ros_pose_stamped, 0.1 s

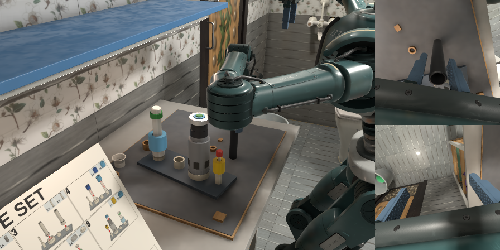R 309 -298 1191, 0 0 -100, 0 100 0, 110. L 344 167 973, 0 0 -100, -78 63 0, 37. Base. Camera 67 1016 1427, 40 -79 -46, -89 -45 -1
right_pose: {position: {x: 0.3092, y: -0.2977, z: 1.1908}, orientation: {x: 0.000, y: 1.000, z: 0.000, w: 0.000}}
right_gripper: {position: 0.1100}
left_pose: {position: {x: 0.3435, y: 0.1674, z: 0.9725}, orientation: {x: -0.431, y: 0.902, z: 0.001, w: 0.000}}
left_gripper: {position: 0.0372}
base: {forward: 0.0000, left: 0.0000, turn_left: 0.000}

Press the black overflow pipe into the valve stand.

right_pose: {position: {x: 0.3091, y: -0.2977, z: 1.1907}, orientation: {x: 0.000, y: 1.000, z: 0.000, w: 0.000}}
left_pose: {position: {x: 0.3433, y: 0.1671, z: 0.9722}, orientation: {x: -0.431, y: 0.902, z: 0.000, w: 0.001}}
